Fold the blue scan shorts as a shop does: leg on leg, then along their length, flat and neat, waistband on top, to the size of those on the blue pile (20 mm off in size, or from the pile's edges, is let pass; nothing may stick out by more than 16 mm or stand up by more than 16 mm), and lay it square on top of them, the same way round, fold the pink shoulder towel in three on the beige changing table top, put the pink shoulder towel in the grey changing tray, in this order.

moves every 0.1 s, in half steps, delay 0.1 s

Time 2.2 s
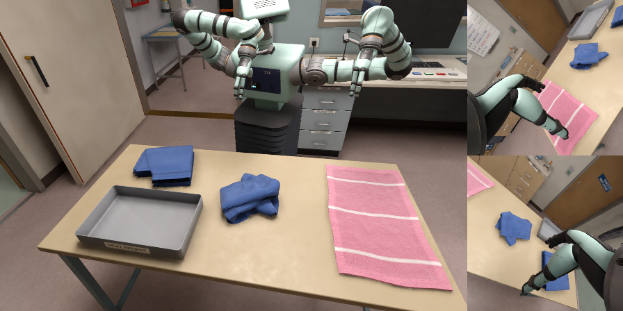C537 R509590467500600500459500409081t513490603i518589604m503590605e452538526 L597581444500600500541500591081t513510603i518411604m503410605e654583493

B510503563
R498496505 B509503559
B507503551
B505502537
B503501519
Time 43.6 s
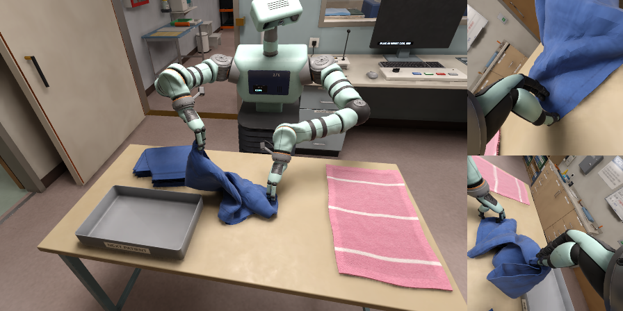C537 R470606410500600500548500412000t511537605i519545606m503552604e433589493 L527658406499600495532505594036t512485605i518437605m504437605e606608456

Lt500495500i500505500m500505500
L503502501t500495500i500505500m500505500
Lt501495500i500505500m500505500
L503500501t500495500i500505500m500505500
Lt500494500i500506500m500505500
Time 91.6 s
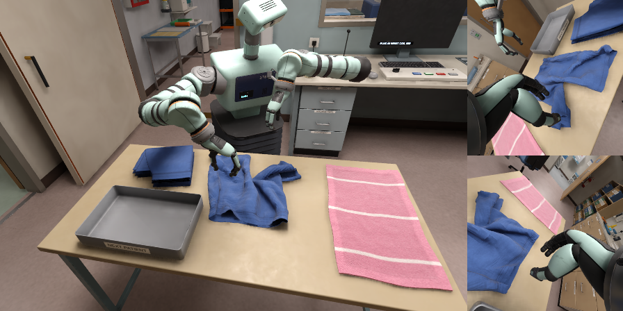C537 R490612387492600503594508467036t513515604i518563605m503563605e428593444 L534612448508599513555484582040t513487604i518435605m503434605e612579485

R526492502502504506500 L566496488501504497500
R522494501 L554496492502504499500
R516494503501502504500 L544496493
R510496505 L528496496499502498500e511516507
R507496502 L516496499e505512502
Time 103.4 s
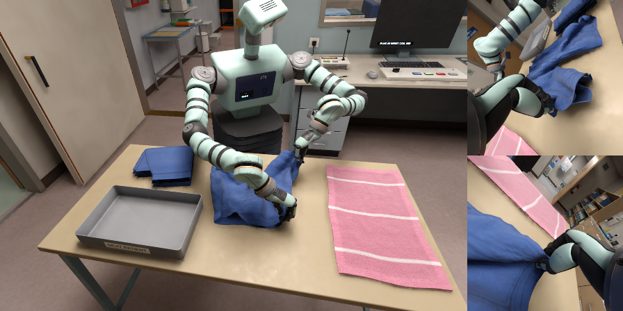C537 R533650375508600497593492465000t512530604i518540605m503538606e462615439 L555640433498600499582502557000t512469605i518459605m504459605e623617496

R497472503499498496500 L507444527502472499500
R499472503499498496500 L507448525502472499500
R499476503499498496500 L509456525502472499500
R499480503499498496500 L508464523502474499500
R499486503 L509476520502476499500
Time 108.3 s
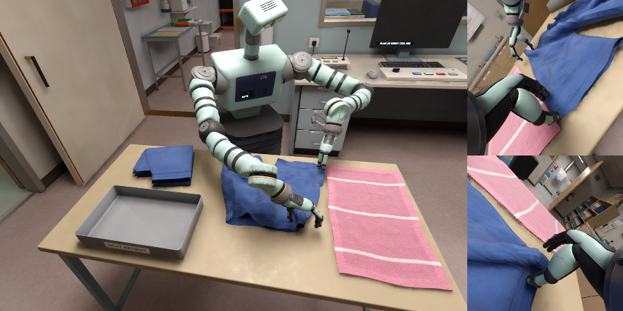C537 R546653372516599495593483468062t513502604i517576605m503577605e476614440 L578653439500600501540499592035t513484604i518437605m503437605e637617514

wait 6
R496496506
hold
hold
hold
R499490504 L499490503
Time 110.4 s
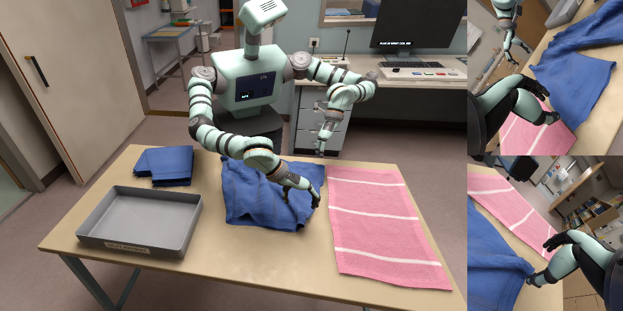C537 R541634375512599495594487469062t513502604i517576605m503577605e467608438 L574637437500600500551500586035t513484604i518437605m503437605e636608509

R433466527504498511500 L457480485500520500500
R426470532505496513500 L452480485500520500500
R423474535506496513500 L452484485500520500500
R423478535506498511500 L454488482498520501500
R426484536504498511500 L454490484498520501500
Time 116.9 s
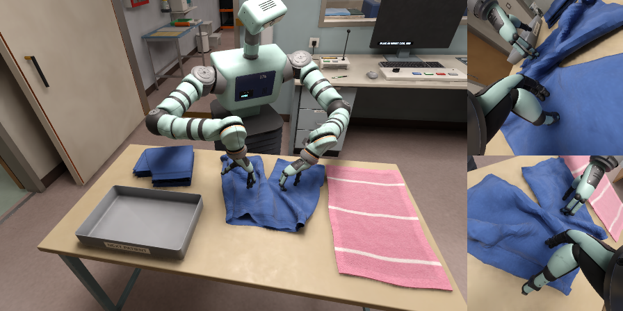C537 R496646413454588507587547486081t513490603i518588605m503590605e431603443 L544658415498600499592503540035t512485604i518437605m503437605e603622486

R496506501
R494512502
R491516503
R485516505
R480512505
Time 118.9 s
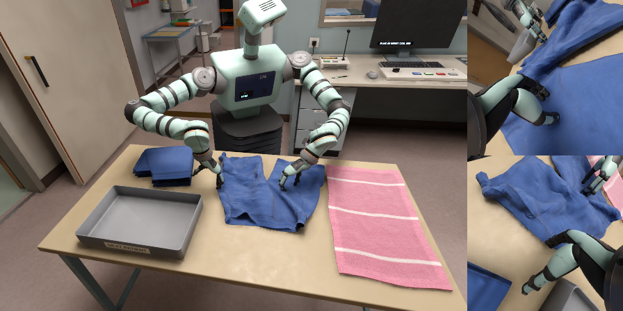C537 R468651419454588507587547486081t513490603i518588605m503590605e409600458 L544658415498600499592503540035t513485604i518437605m503437605e603623486

R468498507 Lt501499500
R472498505
R477498506
R480498505
R487498505 Lt502499501
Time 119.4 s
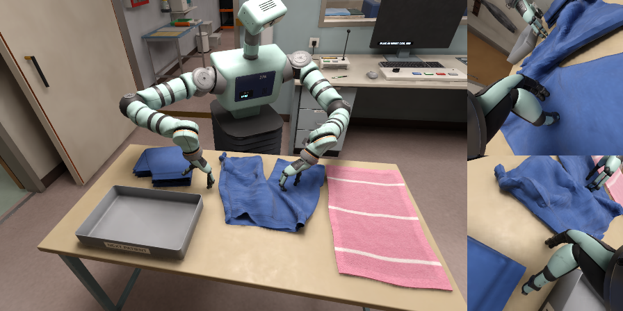C537 R460651421454588507587547486081t513490603i518588605m503590605e403596464 L544658415498600499592503540035t513485604i518437605m503437605e603623486

R492496503
R496498501
hold
R501498502
hold
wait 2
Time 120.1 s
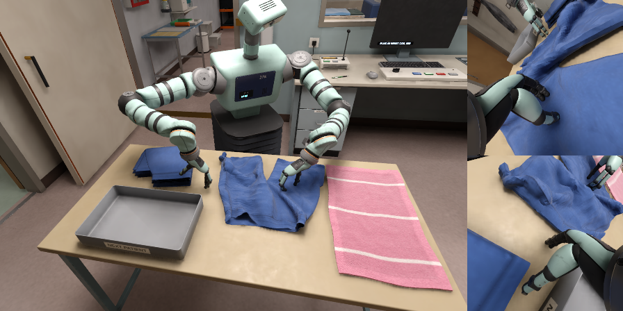C537 R458651421454588507587547486081t513490603i518588605m503590605e402595465 L544658415498600499592503540035t513485605i518437605m503437605e603623486

hold
R502498499
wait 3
R503492503t500505501i500494501m500494500
R504486505t500510501i500488501m500489500
R506478506499500498500t500513501i500489500m500488500
R510468509499500496500t500513500m500488500
R515460514500498494500t500510500i500493499m500490500
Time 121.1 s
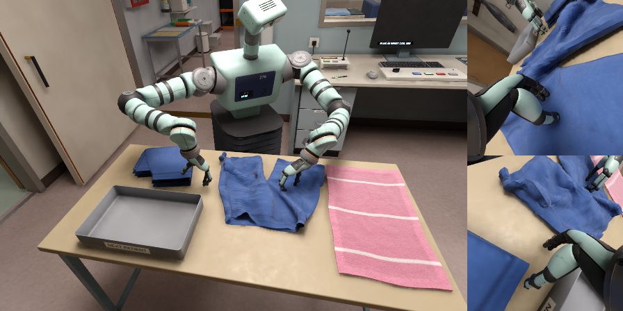C537 R459649421454589507587546486067t513499605i517577606m503580605e402594465 L544658415498600499592503540035t513485605i518437605m503437605e603622486

R519454519500498494500t500505500i500498500m500497500
R525456523499498492500t501520498i500486499m500492499
R528462526499498490500t500501500i500499500m500499500
R531468529500498487500t501515498i500490499m500493499
R536472532500498487500t499492500i500504500m500501500
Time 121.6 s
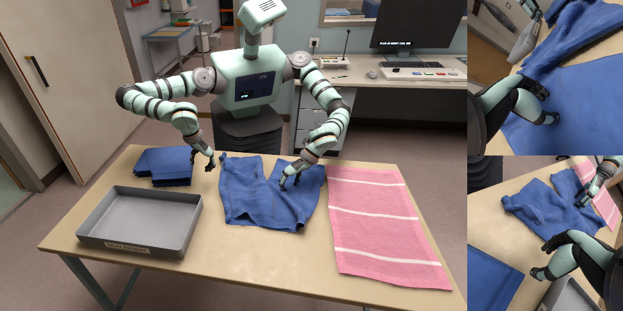C537 R464638427461592505591540487039t513516604i517566605m503569605e401588467 L544658415498600499592503540035t513485605i518437605m503437605e603623486

R540474537499498485500
R545478537499498485500 Lt502499500
R545482537500498487500
R542486536498498488500
R536492532499498490500
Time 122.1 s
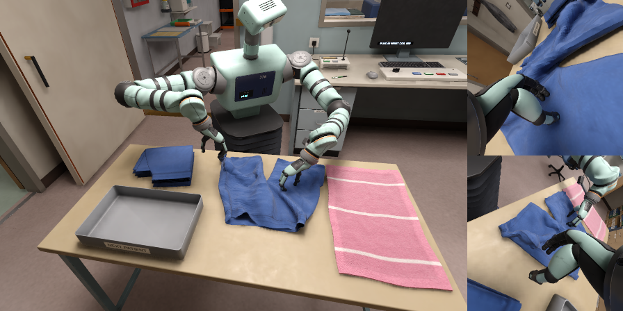C537 R476632436472596503595528489048t512509604i517570605m503570605e401586468 L544658415498600499592503540035t513484604i518437605m503437605e603623486

R530494526499500492500
R521496518500500494500 Lt501500500
R512498511
hold
R503498501
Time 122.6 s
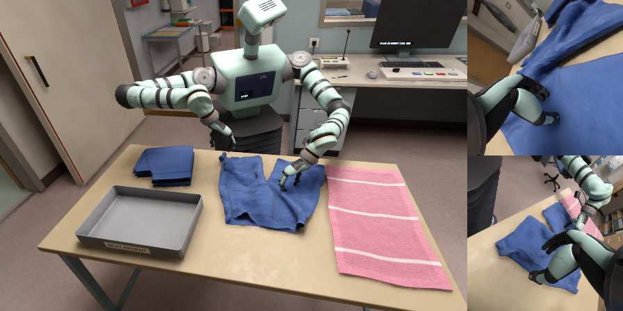C537 R483631442479598502597522489048t512509604i517570605m503570605e401587467 L544658415498600499592503540035t513485604i518437605m503437605e603623486

hold
hold
R503500501499500498500
R504504501
R505510502501500497500
R508516504501500497500
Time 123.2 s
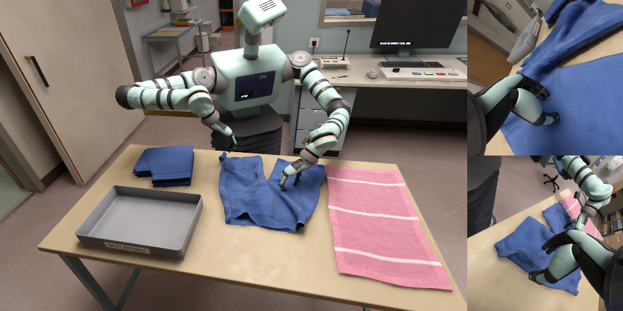C537 R484632443480598502597520489048t512509604i517570605m503570605e402588467 L544658415498600498592503540035t513485604i518437605m503437605e603623486

R510524503499500496500
R511532502498500494500 Lt502499501
R511536502500498494500
R511538502500498494500
R509540501
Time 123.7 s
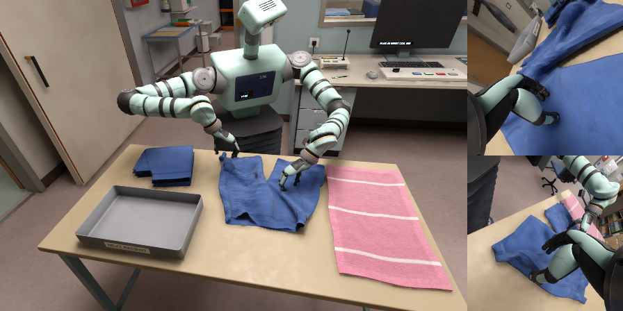C537 R486641443484599502598516490048t512509604i517570605m503570605e402593466 L544658415498600498592503540035t513485605i518437605m503437605e603623486

R507540502499500496500
R506536500
R504532501
R503528501
R503520501
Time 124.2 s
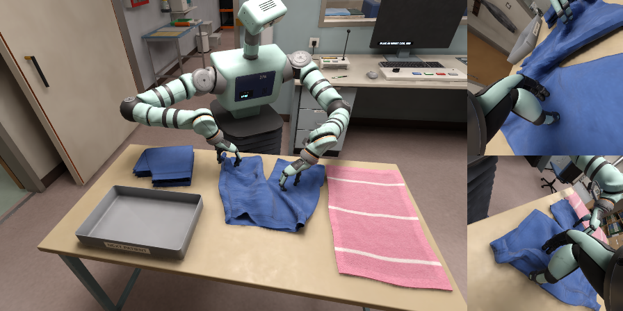C537 R488652443487599502599513490048t512509604i517570605m503570605e402601466 L544658415498600499592503540035t513485605i518437605m503437605e603623486

R503512501
R502506499
R502502499
hold
hold
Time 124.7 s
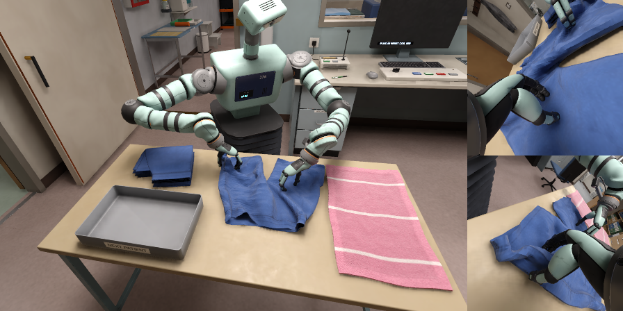C537 R488655443487599501599513490048t512509604i517570605m503570605e402603466 L544658415498600499592503540035t513485605i518437605m503437605e603622486

Rt501504500i500497500m500497500
Rt501506500i500495500m500495500
hold
Rt500505500i500495500m500495500
R501498502t500504500i500495500m500495500
Rt500504500m500495500
Rt500503500i500496500m500495500
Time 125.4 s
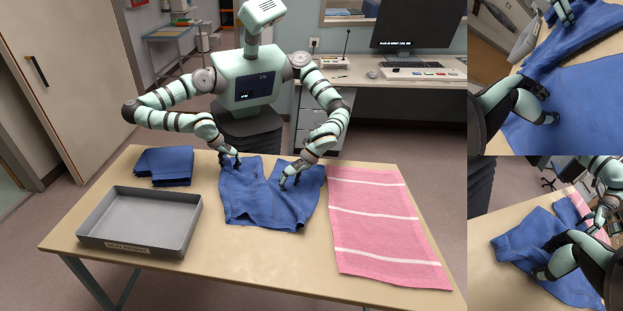C537 R488655443487599501599513490035t513516604i517563605m503563605e402603466 L544658415498600499592503540035t513485605i518437605m503437605e603622486

Rt500503500i500496500m500495500
Rt500503500i500496500m500495500
Rt500504500i500496500m500495500 Lt502499500
Ri500496500m500495500
Rt500504500i500496500m500495500
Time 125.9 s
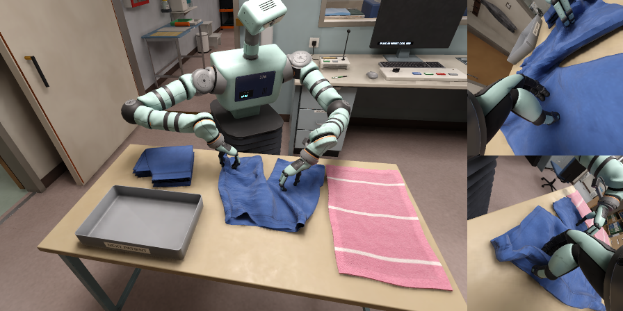C537 R488655443487599501599513490024t513520604i517557605m503556605e402603466 L544658415498600499592503540035t513485605i518437605m503437605e603622486

Rt500504500i500496500m500495500
Ri500496500m500495500
Rt499504500i500496500m500495500
Rt499504500i500496500m500495500
Rt500504500i500495500m500495500 Lt501500500
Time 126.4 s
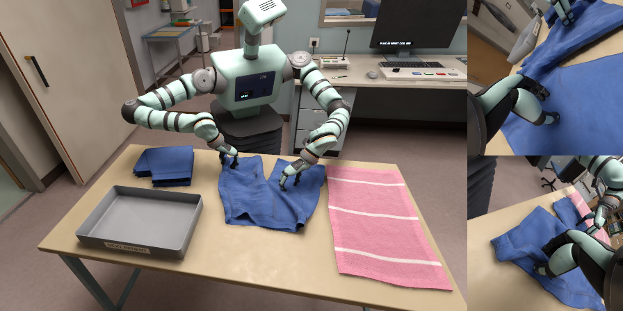C537 R488655443487599501599513490013t513525604i517551605m503549605e402603466 L544658415498600499592503540035t513485604i518437605m503437605e603623486

Rt500504500i500495500m500495500
Rt500504500i500495500m500494500
Rt500504500i500495500m500494500
Rt500505500i500495499m500494499
Rt500505500i500494499
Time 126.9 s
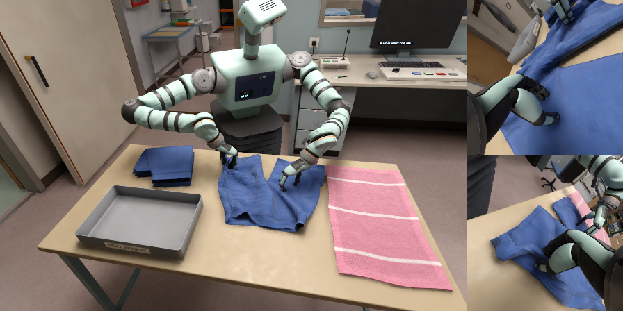C537 R488655443487599501599513490001t513530605i517545606m503542606e402603466 L544658415498600499592503540035t513485604i518437605m503437605e603623486

Rt500507500
Rt500503499i500495499
Rt502520492i499488495m501492496
Rt504536481i497477488m502486492 Lt502499501
Rt507546469i496472481m502483488
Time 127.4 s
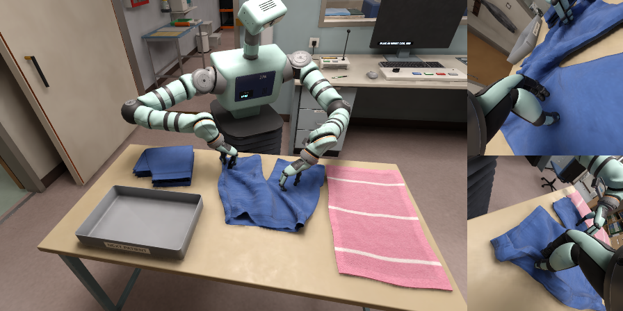C537 R488655443487599501599513490000t513530606i518541605m503540606e402603466 L544658415498600499592503540035t513485604i518437605m503437605e603623486

Ri496473482
Rt507544470m502485490
hold
hold
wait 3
Rm502484489
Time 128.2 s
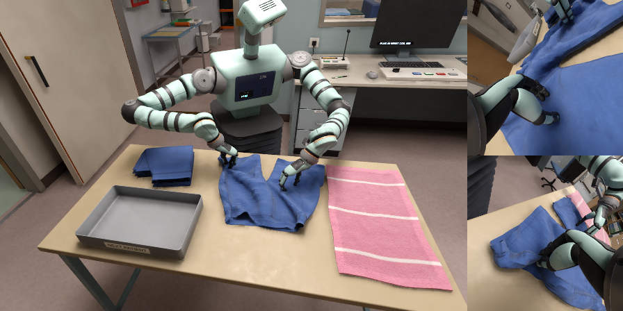C537 R488655443487599501599513490000t511534605i518540605m503540606e402603466 L544658415498600499592503540035t513485605i518437605m503437605e603622486

hold
hold
hold
Ri496473482
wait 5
R500496500e500506500 Lt502500500
R498494501499500498500e496506506
R494490502500500494500
R491486503499500490500
R487484505498500488500
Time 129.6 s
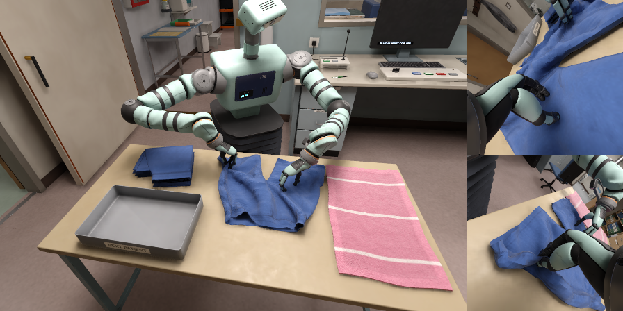C537 R488654443489599501599511490000t510535604i518539605m503541607e401603468 L544658415498600499592503540035t513485604i518437605m503437605e603622486

R484484503499500485500 Lt501499500
R480486505499500484500
R477490506498500482500
R475496507500500481500
R473500507499500479500
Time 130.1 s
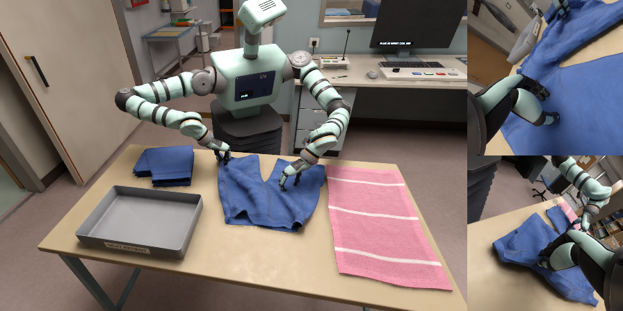C537 R483651444504600500599496490000t510535604i518539604m503541607e394595477 L544658415498600499592503540035t513485604i518437605m503437605e603622486

R472502505497500480500
R474506505498500482500
R477510506499500484500
R477512508497500486500
R481514507498500488500
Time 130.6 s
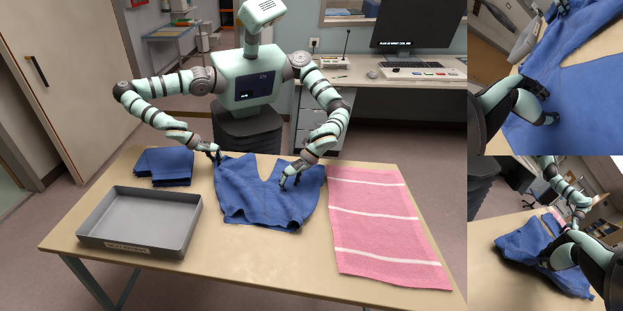C537 R477652445522597498597477490000t509535604i518539604m503542607e389594488 L544658415497600499592503540035t513485604i518437605m503437605e603622486

R487514505499500490500 Lt502499501
R492510503500500494500
R497506503
R499502503500500500500
R501498502
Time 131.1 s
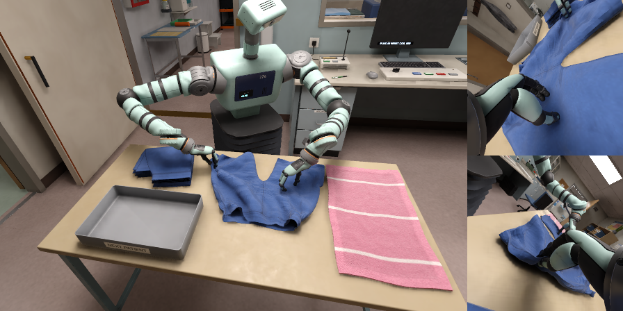C537 R473656446530595497595470490000t509535604i518539604m503542607e387604495 L544658415498600499592503540035t513485605i518437605m503437605e603622486

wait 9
Lt501500500
hold
hold
hold
hold
hold
hold
hold
Rt510540472
Rt509533479i497482488m502486490
Rt505509495i499503499m501503496
Rt504484501i501521502m501514498
Rt504476501i500523501m501518498
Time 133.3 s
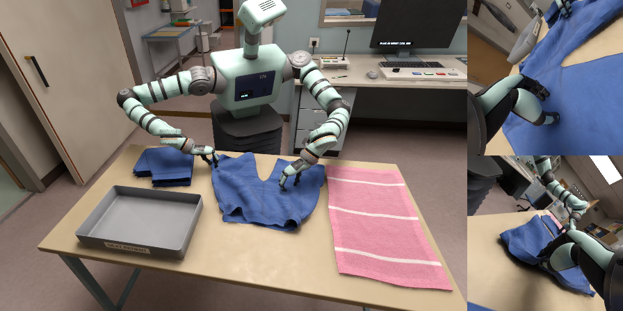C537 R473656446530595497595470490000t508536603i518541604m503547606e387604495 L544658415498600499592503540035t513485604i518437605m503437605e603622486

R500496500t506473501i500527500m501520499
Rt502485500i499514500m500512500
Rt500496500i500505500m500505500
R501498502
Rm500499500
R499496503 Lt502499501
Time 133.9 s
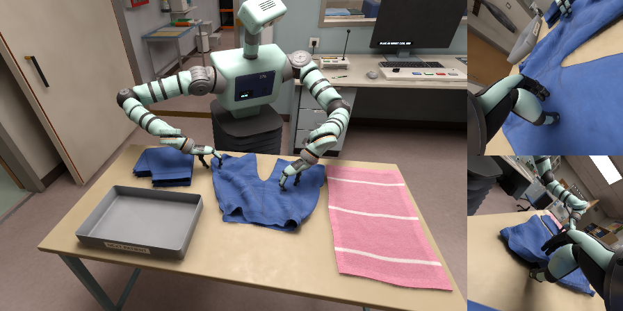C537 R473656446530595497595470490041t513512604i518566605m504566605e387604496 L544658415498600499592503540035t513485604i518437605m503437605e603622486

R496492501
R496492501
R496494501
R496492501
hold
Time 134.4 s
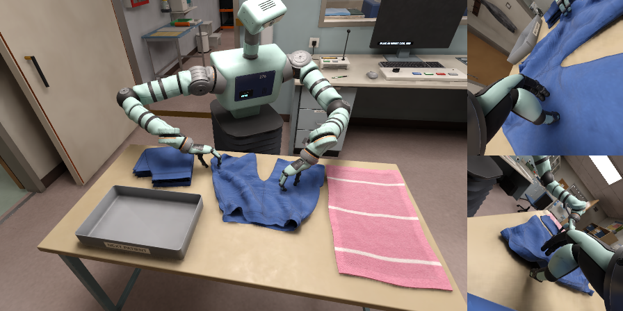C537 R472655446530595497595470490040t513513605i518566605m504565605e386603497 L544658415498600499592503540035t513484605i518437605m503437605e603622486

R499494503
Lt502500500
R499496503
hold
hold
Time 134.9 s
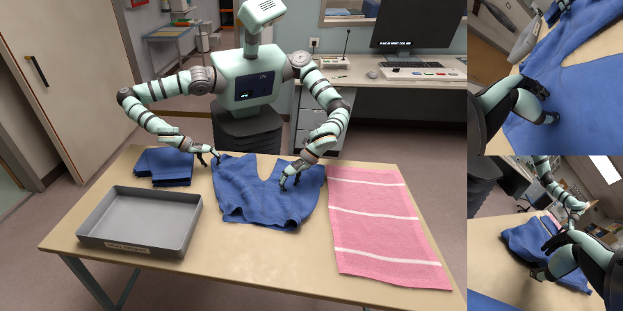C537 R471654446530595497595470490040t513513605i518566605m504565605e386603497 L544658415498600499592503540035t513485605i518437605m503437605e603622486

R502492499
R502484499501500502500
R501474502500500506500e500466489
R500464500501500510500
R501454497503500514500 Lt501499500
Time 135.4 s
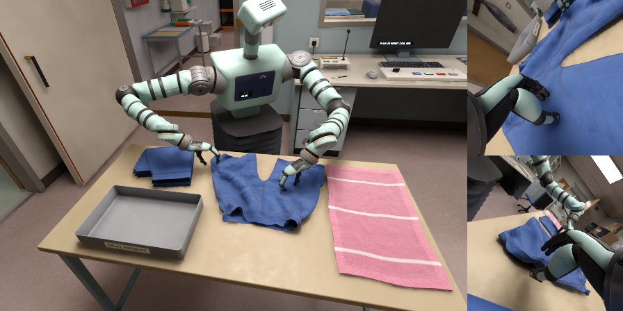C537 R471651446528596497595472490040t513513605i518566605m504565605e386599497 L544658415498600499592503540035t513485605i518437605m503437605e603622486

R501446497501500516500
R501446496501502516500
R501448491502502518500
R504452486502502518500
R505454477503504516500
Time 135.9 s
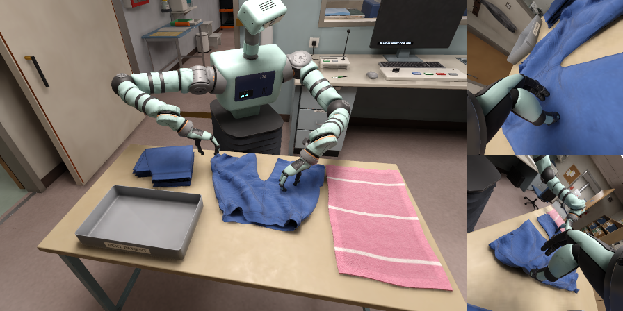C537 R471637444513599499598487488040t513513605i518566605m504565605e388587493 L544658415498600499592503540035t513485604i518437605m503437605e603623486

R506456468503504514500
R508458461503504514500
R511460452501504515500 Lt502500500
R514464444501504515500
R516468437501504516500
